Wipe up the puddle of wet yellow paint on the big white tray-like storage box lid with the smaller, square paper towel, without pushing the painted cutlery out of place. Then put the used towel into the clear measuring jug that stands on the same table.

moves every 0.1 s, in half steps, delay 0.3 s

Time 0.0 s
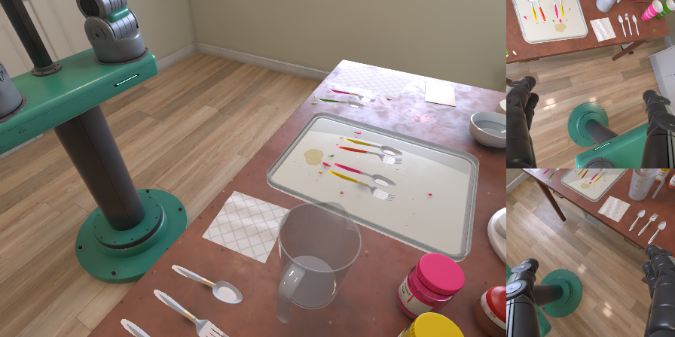C543 R391529351563575521522509403126t500425646i512574647m488574647e308456381 L468519463514582445425472440126t500575645i512426647m488426647e404452533

hold
R514508496501502502500t500506500i500494500m500494500
R536522495499504503500t500512500i500489500m500489500
R560536492499506505500t500511500i500489500m500489500
R579544493500510507500t500509499i500490499m500490499
R590550491500512507500t500507500i500489500m500489500
R591552493500512507500t500506500i500489500m500489500
R590554491497512506500t500506500i500488500m500488500
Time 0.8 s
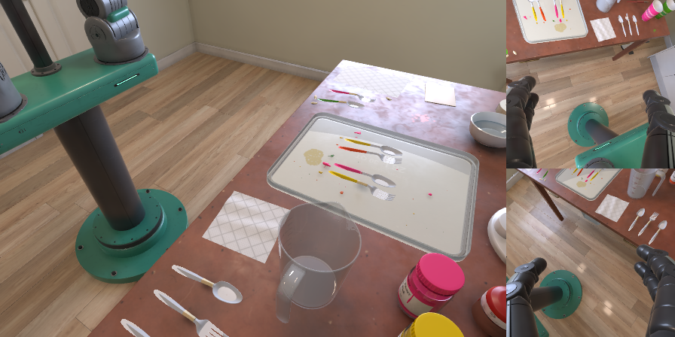C543 R400535349561577519518510402109t500437646i512562647m488562647e315456379 L468519463514582445425472440126t500575645i512426647m488426647e404452533

R589554494497512506500t500506500i500490500m500490500
R589554494496514505500t500507500i500496500m500496500
R590556496496514505500t500508500i500497500m500497500
R590556496496514505500t500501500i500499500m500499500
R589554497498514504500t500506500i500491499m500491499
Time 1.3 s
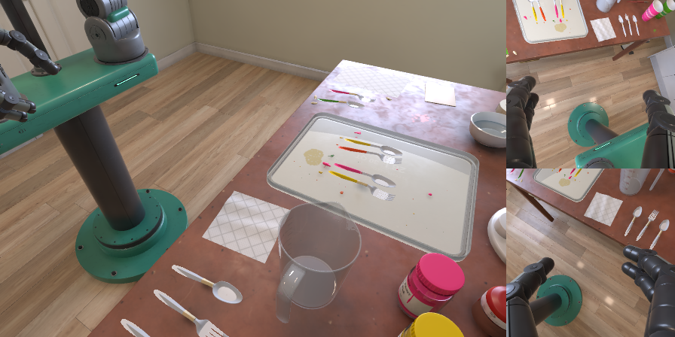C543 R425550347557581513508510401083t500446646i512546647m488546647e340459372 L468519463514582445425472440126t500575645i512426647m488426647e404452532

R589558497496514505500t500500499i500499500m500499500
R588556500496512505500t500502500i500499500m500499500
R588560500495514503500t500502500i500503500m500503500
R588560500497514502500
R588560500497514502500
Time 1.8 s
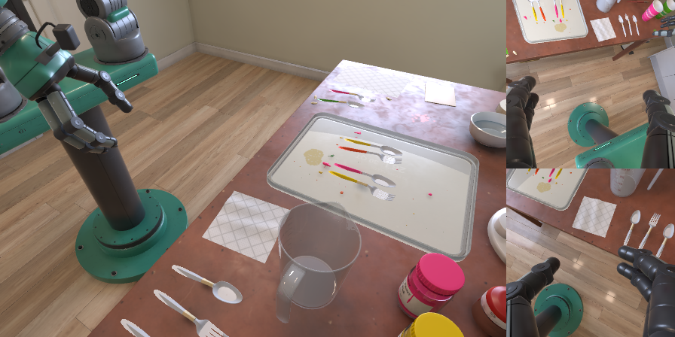C543 R446563346553584506497509400071t500453646i512541646m488541646e367466371 L468519463514582445425472440126t500575645i512426647m488426647e404452532

R587560498495514503500
R585562499494514501500
R585560499494514501500
R584560502496514500500
R583564503496514500500
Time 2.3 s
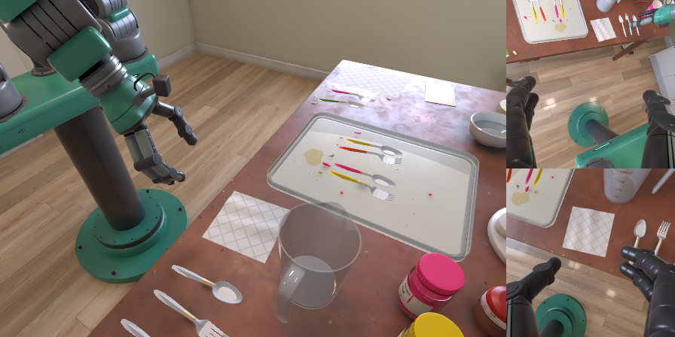C543 R470579345549587498485506401072t500454646i512544646m488544646e395478374 L468519463514582445425472440126t500575645i512426647m488426647e404452532

R580558502495512499500
R570554501496510498500
R557544502496508498500
R540536502497508499500
R526518501
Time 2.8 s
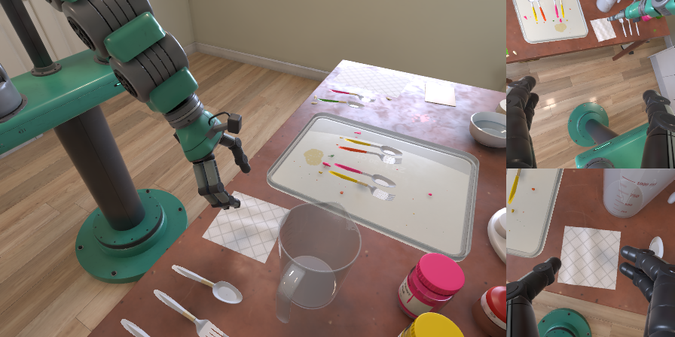C543 R494597345546588488473501404072t500455646i512544646m488544646e418496380 L468519463514582445425472440126t500575645i512426647m488426647e404452532

R511508498
hold
hold
R500504500
R502516499503500510500
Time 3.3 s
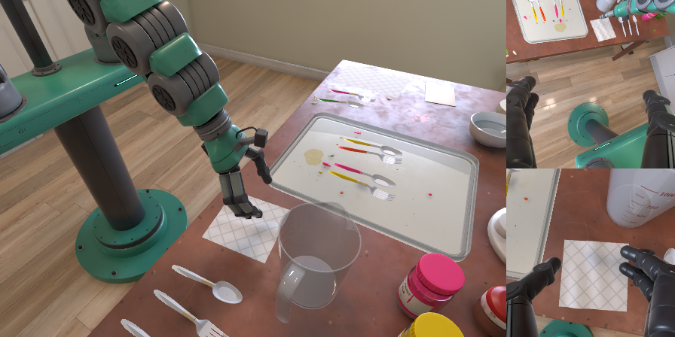C543 R502603345546588485469500405072t500455646i512544646m488544646e425506381 L468519463514582445425472440126t500575645i512426647m488426647e404452533

R503530501508498521500
R506540499510496529500
R505544497512496532500e540552442 L500500500
R505548493512496532500e549556441
R502548492510498533500e552566451
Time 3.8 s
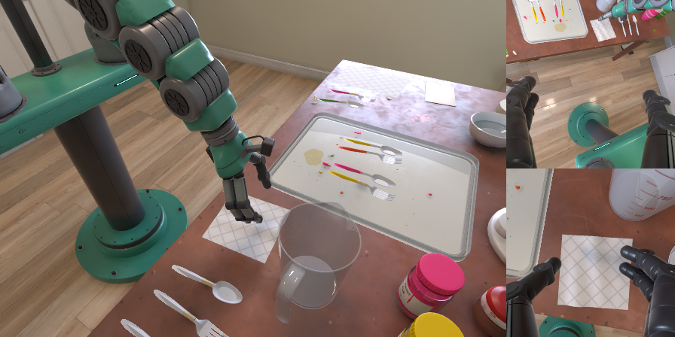C543 R502608346536592488469500405072t500455646i512544646m488544646e427509379 L468519463514582445425472440126t500575645i512426647m488426647e404452533

R502540492508498530500e545572462 L500500500
R503536494507498524500
R502528496505498516500
R501518497504500511500
R502506499
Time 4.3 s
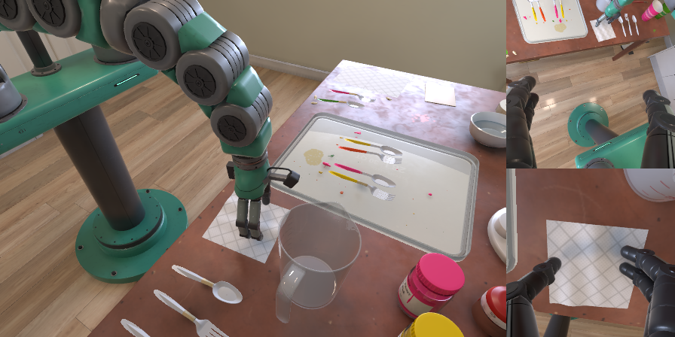C543 R502620345508600498472500404072t500455646i512544646m488544646e440526366 L468519463514582445425472440126t500575645i512426647m488426647e404452532

R500506500
hold
hold
hold
R501504502m500500501
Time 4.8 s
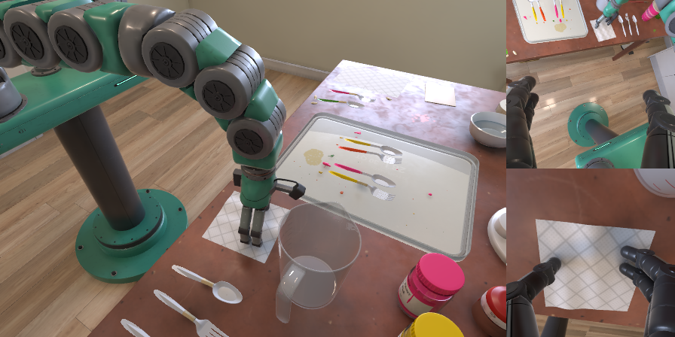C543 R502623344500600500472500404072t500455646i512544646m488544646e444536362 L468519463514582445425472440126t500575645i512426647m488426647e404452533

Ri500500501
R501506502
hold
R501508502
hold
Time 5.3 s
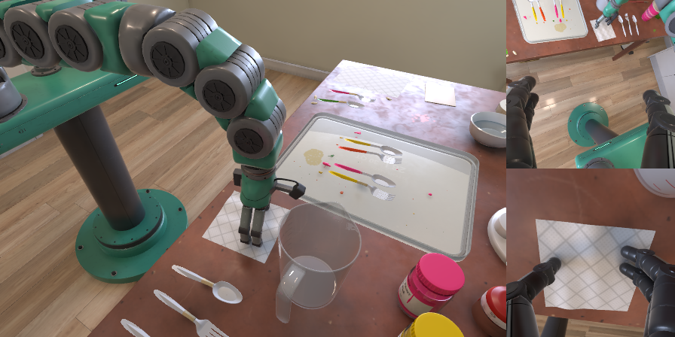C543 R502623344500600499472499404073t500455646i512544647m488544647e444536363 L468519463514582445425472440126t500575645i512426647m488426647e404452533

hold
hold
hold
hold
hold
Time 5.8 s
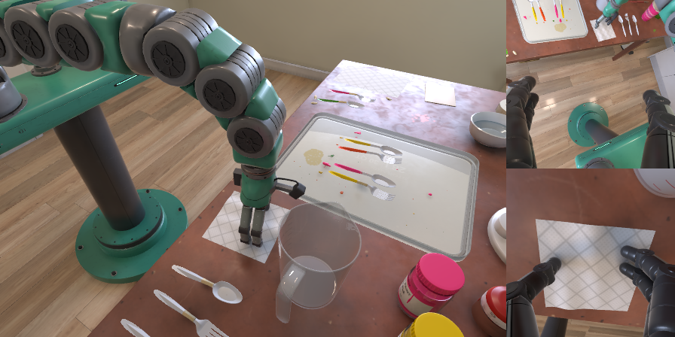C543 R502623344500600499472499404072t500455646i512544647m488544647e444536363 L468519463514582445425472440126t500575645i512426647m488426647e404452533

Rt500504500i500496500m500496500
Rt500505500i500495500m500495500
hold
Rt500505500i500495500m500495500
Rt500505500i500495500m500495500
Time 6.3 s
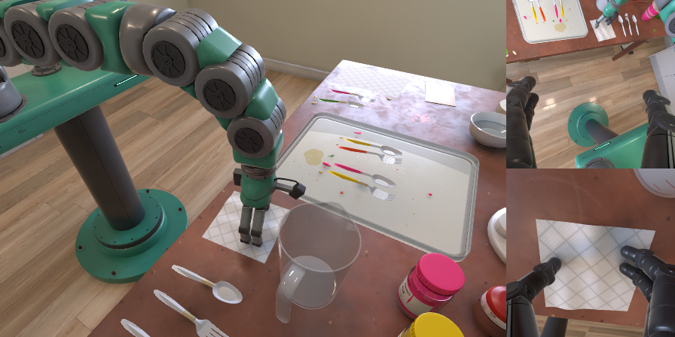C543 R502623344500600499472499404071t500456646i512544647m488544647e444536363 L468519463514582445425472440126t500575645i512426647m488426647e404452533

R501508502t500505500i500495500m500495500
Rt500505500i500495500m500495500
Rt500505500i500495500m500495500
Rt500505500i500495500m500495500
Rt500505500i500495500m500495500
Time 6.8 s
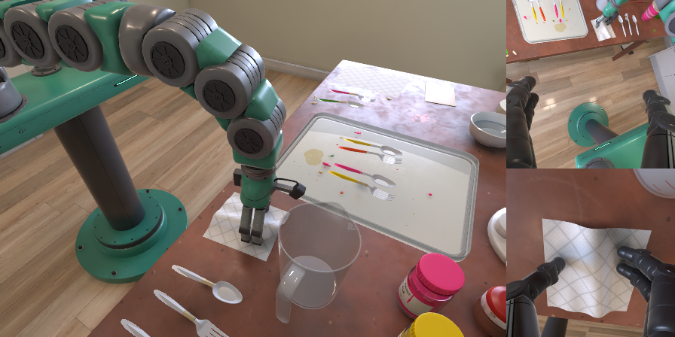C543 R502623344501600499472500404062t500461646i512539646m488540646e444536363 L468519463514582445425472440126t500575645i512426647m488426647e404452533

Rt500505500i500495500m500495500
Rt500505500i500495500m500495500
Rt500505500
Rt500505500i500495501m500496501
Rt500505500m500496501
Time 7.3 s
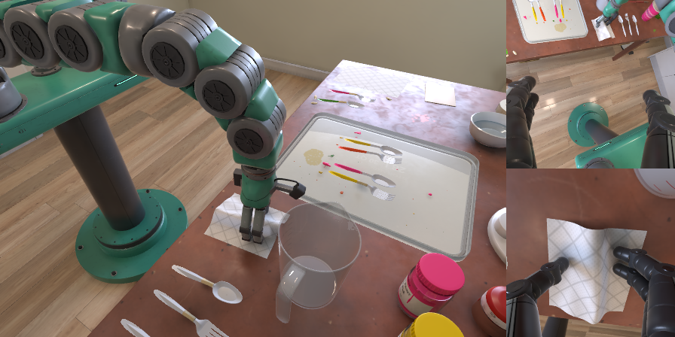C543 R502623344501600500472500404053t500465646i512535646m488535646e444536362 L468519463514582445425472440126t500575645i512426647m488426647e404452533

Rt500505500i500495500m500496500
Rt500505500i500495500m500495500
Rt500505500i500495500m500495500
R500508500t500505500i500495500m500495500
Rt500505500i500495500m500495500
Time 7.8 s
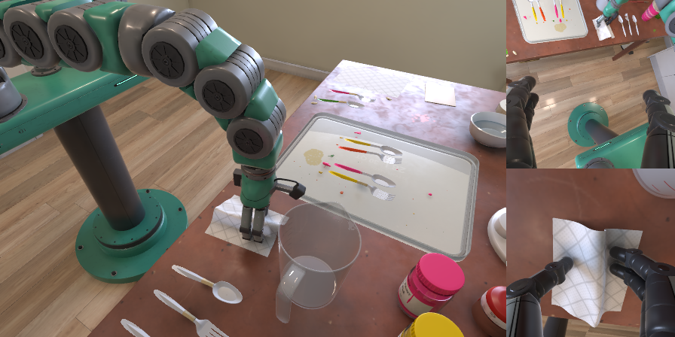C543 R502623344501600499472500404043t500470646i512530647m488531646e444536362 L468519463514582445425472440126t500575645i512426647m488426647e404452533

Rt500505500i500495500m500495500
Rt500505500i500495500m500496500
Rt500505500i500495500m500496500
Rt500505500i500495500m500496500
Rt500505500i500496500m500496500
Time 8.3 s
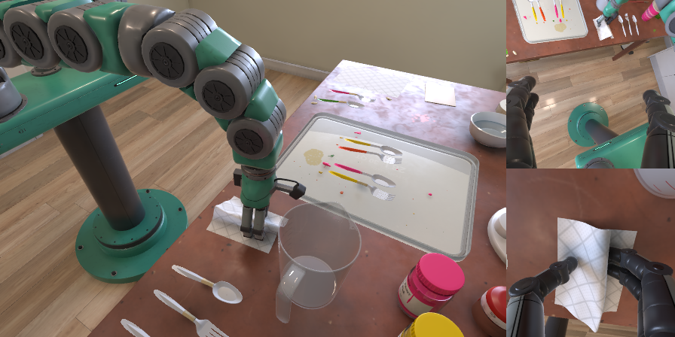C543 R502623344501600500472500404031t500476646i512524646m488524646e444536362 L468519463514582445425472440126t500575645i512426647m488426647e404452533

Rt500505500i500496500m500496500
Rt500505500i500496500m500496500
Rt500505500i500496500m500496500
Rt500505500i500496500
Rt500504500i500496500m500496500
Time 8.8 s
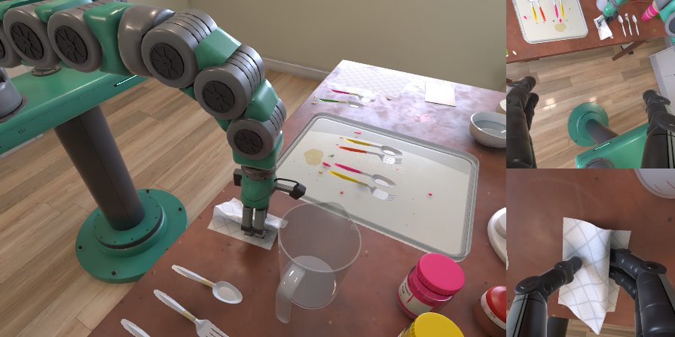C543 R502623344501600500472500404019t500482645i512518646m488519646e444536362 L468519463514582445425472440126t500575645i512426647m488426647e404452533

Rt500504500i500496500
Rt500504500i500496500m500497500
Rt500504501i500496501m500497501
Rt500504501i500496501m500497501
R500508500t500504500i500496500m500496500
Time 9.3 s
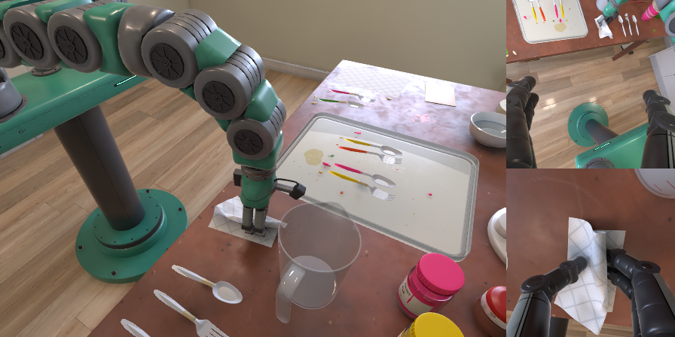C543 R502623344501600500472500404008t500488645i512512646m488514646e444536362 L468519463514582445425472440126t500575645i512426647m488426647e404452533

Rt500505500i500495500m500495500
Rt500505500i500495500m500495500
Rt500499500i500495500m500496500
R500508500i500497500m500495500
Ri500499500m500494500
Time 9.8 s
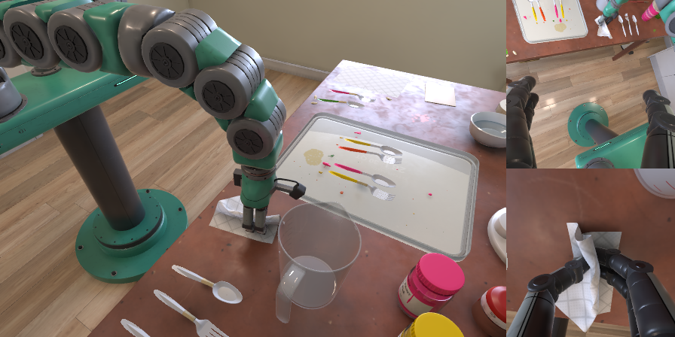C543 R502623344501600500472500404000t500494645i512507647m488509646e444536362 L468519463514582445425472440126t500575645i512426647m488426647e404452533

hold
Ri500499500
Rt500511495i500491496m500492496
Rt500523488i500482491m500483491
Rt500532479i500475485m500475485
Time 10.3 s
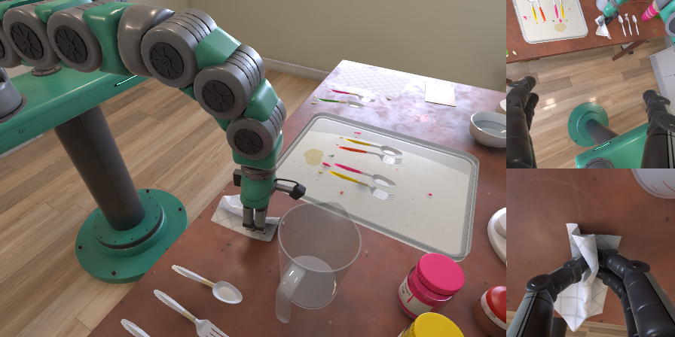C543 R502623344501600500472500404000t500491646i512505647m488504647e444536362 L468519463514582445425472440126t500575645i512426647m488426647e404452533

hold
hold
hold
hold
hold
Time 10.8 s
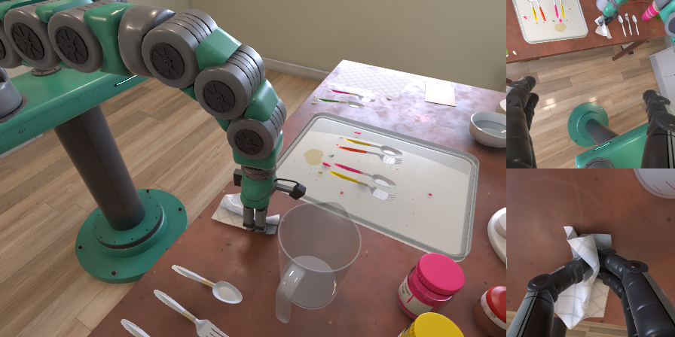C543 R502623344501600500472500404000t500493645i512503646m488504646e444536362 L468519463514582445425472440126t500575645i512426647m488426647e404452533

hold
hold
hold
hold
hold
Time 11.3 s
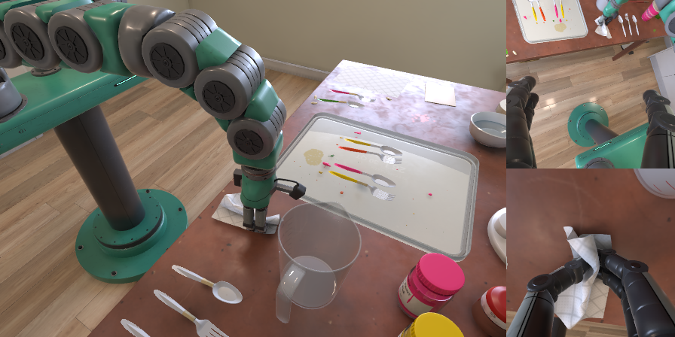C543 R502623344501600500472500404000t500493645i512502646m488504646e444536362 L468519463514582445425472440126t500575645i512426647m488426647e404452533

hold
hold
hold
hold
hold
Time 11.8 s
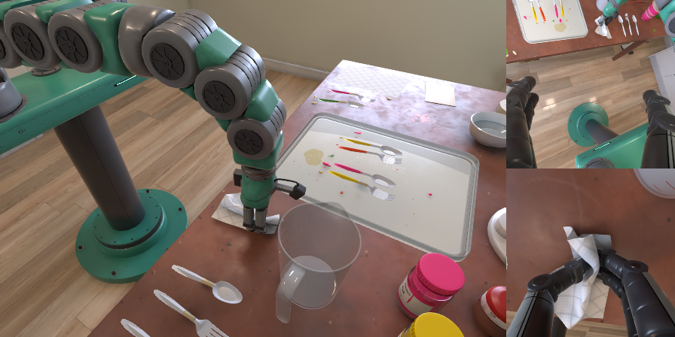C543 R502623344501600500472500404000t500494645i512502646m488504646e444536362 L468519463514582445425472440126t500575645i512426647m488426647e404452533

hold
hold
hold
hold
hold
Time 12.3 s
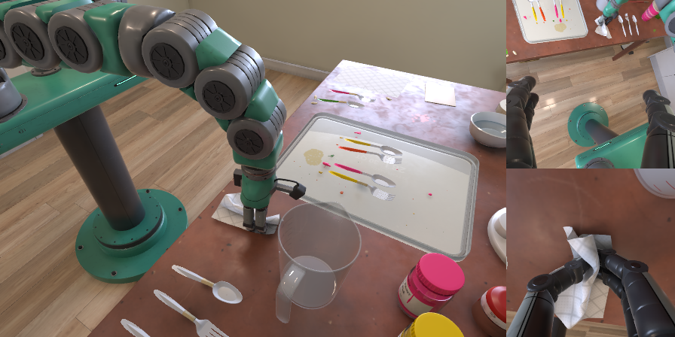C543 R502623344501600500472500404000t500494645i512502646m488504646e444536362 L468519463514582445425472440126t500575645i512426647m488426647e404452533

hold
hold
hold
hold
hold
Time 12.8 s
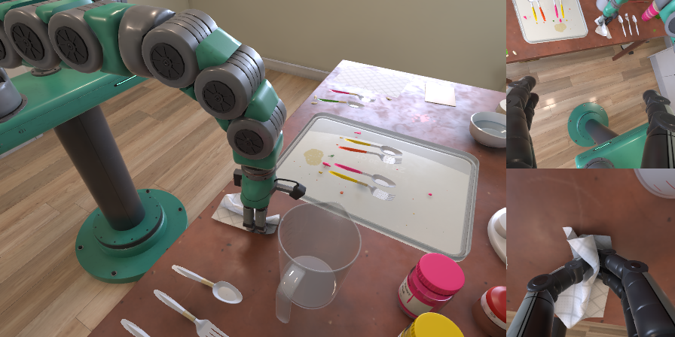C543 R502623344501600500472500404000t500494645i512502646m488504646e444536362 L468519463514582445425472440126t500575645i512426647m488426647e404452533

hold
hold
hold
hold
hold
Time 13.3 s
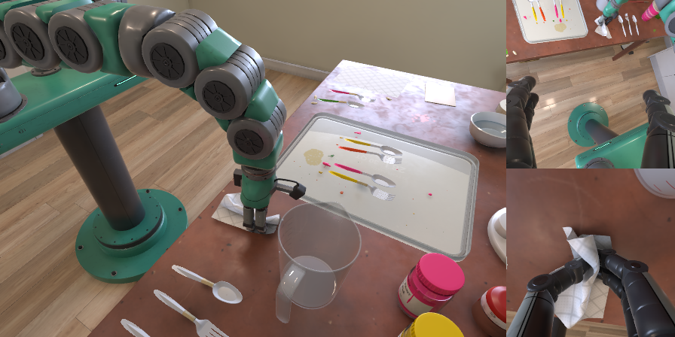C543 R502623344501600500472500404000t500494645i512502646m488504646e444536362 L468519463514582445425472440126t500575645i512426647m488426647e404452533

hold
hold
hold
hold
hold
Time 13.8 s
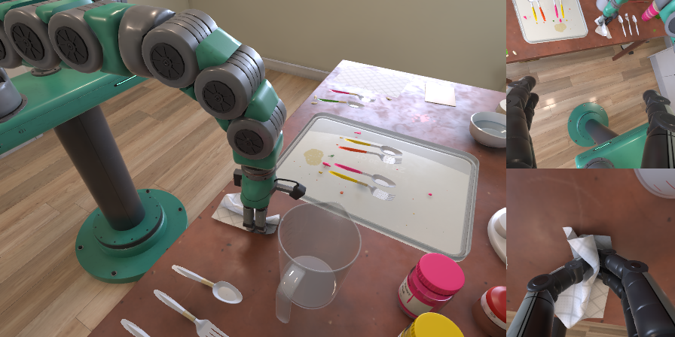C543 R502623344501600500472500404000t500494645i512502646m488504646e444536362 L468519463514582445425472440126t500575645i512426647m488426647e404452533

hold
hold
hold
hold
hold
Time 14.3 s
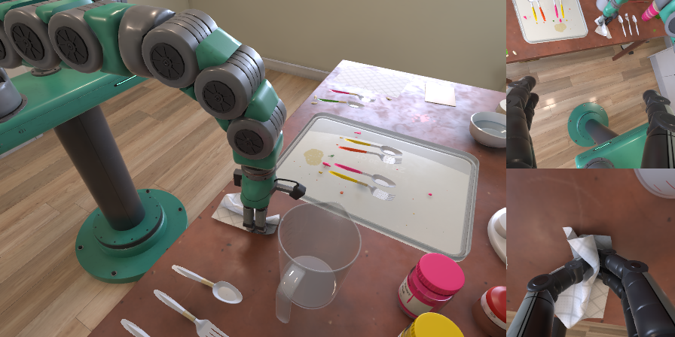C543 R502623344501600500472500404000t500494645i512502646m488504646e444536362 L468519463514582445425472440126t500575645i512426647m488426647e404452533

hold
hold
hold
hold
hold
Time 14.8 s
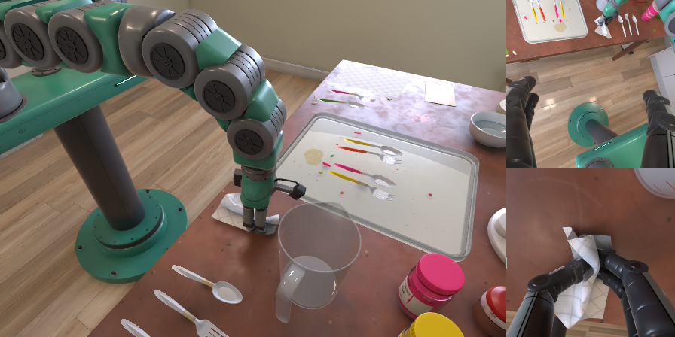C543 R502623344501600500472500404000t500494645i512502646m488504646e444536362 L468519463514582445425472440126t500575645i512426647m488426647e404452533

hold
hold
hold
R501490502498498492500
R499478503494498482500
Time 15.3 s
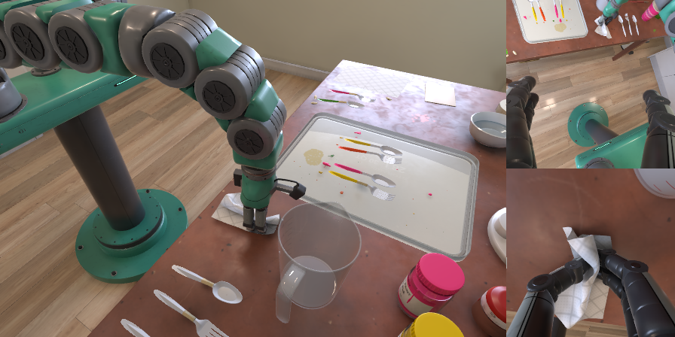C543 R502623344501600500472500404000t500494645i512502646m488504646e444536362 L468519463514582445425472440126t500575645i512426647m488426647e404452533

R496466505493498476500
R496456505493498472500e454420529
R500454507493498469500
R501456513492498467500
R503456524491498466500
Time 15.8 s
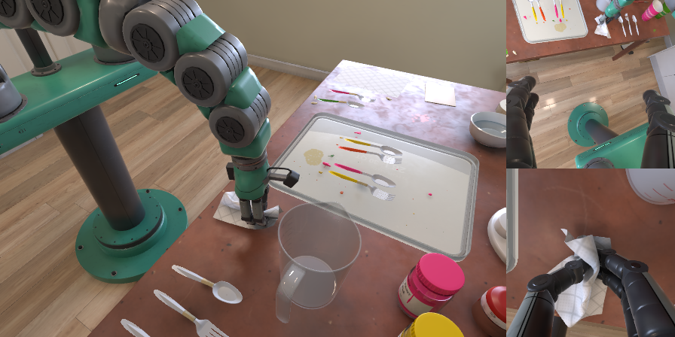C543 R503618345514599496474500403000t500494645i512502646m488504646e439525366 L468519463513582445425472440126t500575645i512426647m488426647e404452533

R505460527489500465500
R507468528490500467500
R506480529490500471500
R507482531491500473500
R507488531493498476500
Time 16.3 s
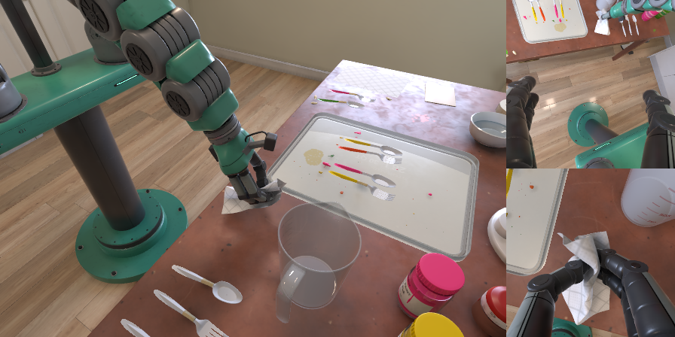C543 R504607350545589489475501403000t500494645i512502646m488504646e428508378 L468519463513582445425472440126t500575645i512426647m488426647e404452533

R509492532492498479500
R509492532493500481500
R508492533493500481500
R509494534494500478500e468528477
R510494533493498476500e468536477
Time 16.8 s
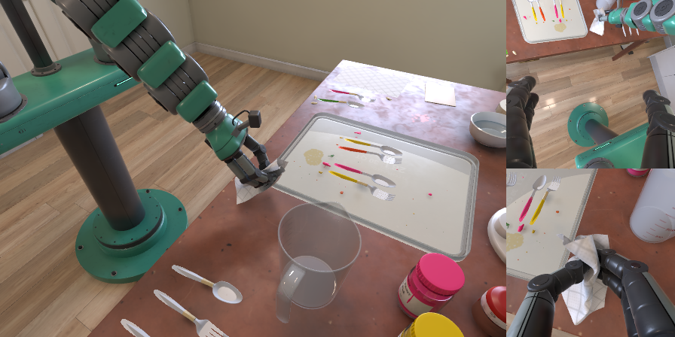C543 R506602356563576485477500403000t500494645i512502645m488504647e421503379 L468519463513582444425472440126t500575645i512426647m488426647e404452533

R509494527493498481500e475534482
R505496520496500486500
R503498512
hold
hold
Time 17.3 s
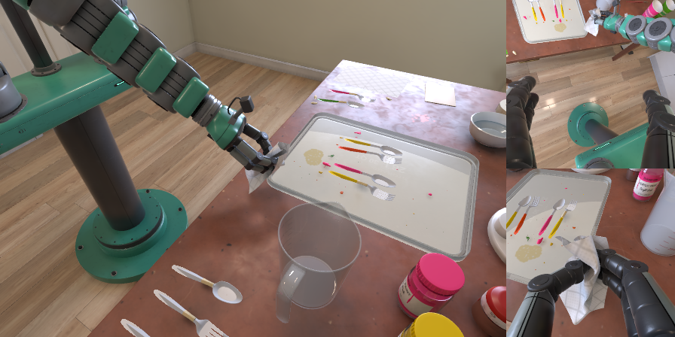C543 R509600365577562482478499403000t500494644i512502645m488504647e413509374 L468519463513582444425472440126t500575645i512426647m488426647e404452533

hold
hold
hold
hold
hold
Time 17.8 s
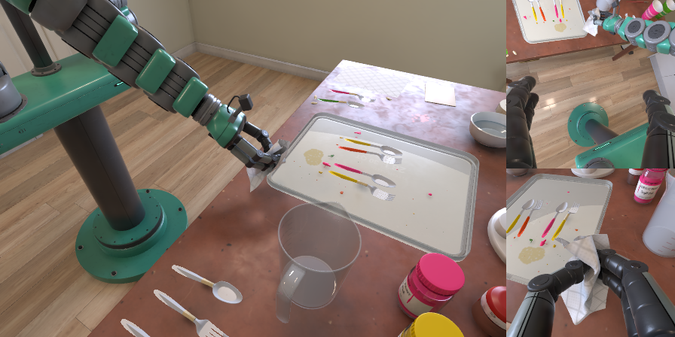C543 R509599366578560482477500403000t500494644i512502645m488504647e412511374 L468519463514582445425472440126t500575645i512426647m488426647e404452533

hold
hold
hold
hold
hold
